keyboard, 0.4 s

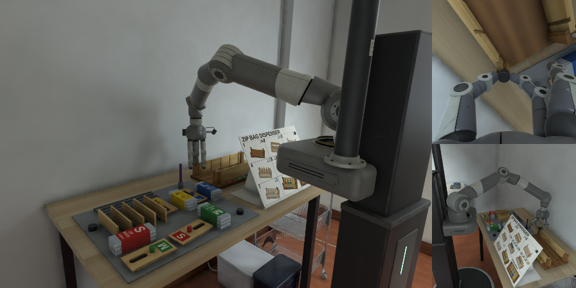R -94 391 1285, -1 100 0, 15 0 -99, 21, tips 0 -24 176, 30 95 177, 0 21 178, -30 97 176. Base. Camera 493, 0 24 97, 100 -2 0

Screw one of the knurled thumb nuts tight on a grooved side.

> q7 z2 thumb 0 -9 2 middle 0 16 5
